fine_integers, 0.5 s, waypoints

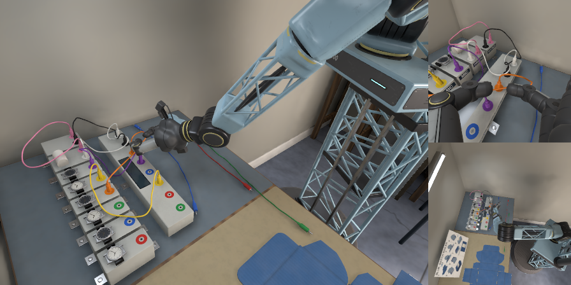R 807 6 118, 73 -50 -47, -57 -82 -1, 23, tips 0 -24 158, 30 125 157, 0 22 160, -30 120 161. Base. Camera 756 662 612, -22 -76 -61, -97 21 9
80727,637,11812,23469,-7366,14220,2254,0,-2388,15761,3034,12512,15664,0,2196,16011,-3034,11960,16148,0,0,0

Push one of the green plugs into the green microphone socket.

79294,1647,13012,23445,-7373,14207,2233,0,-2371,15770,3034,12437,15644,0,2187,15959,-3034,12138,15949,-1,0,5
